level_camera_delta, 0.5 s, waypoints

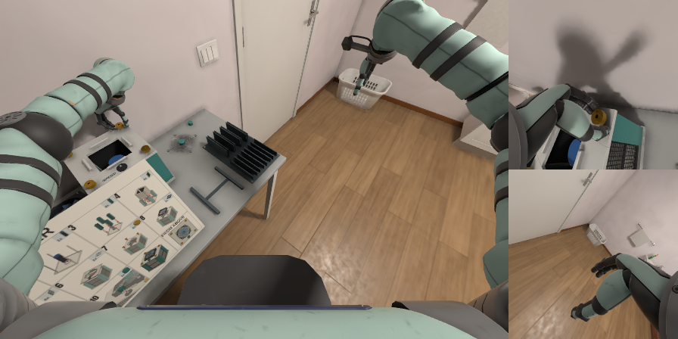R 322 295 517, 0 100 -3, 54 3 84, 69, tips 12 -2 104, 18 80 105, 3 80 105. L -490 430 494, 0 100 0, 98 0 20, 34, tips 12 -16 104, 18 -63 106, 3 -62 105. Base. Head 0 52. Camera 621, 0 82 57, 100 0 0

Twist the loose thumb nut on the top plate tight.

R500500501500500500501t500500500i500501500m500501500 L500501500500500500488t500494500i500508500m500506500 E500499
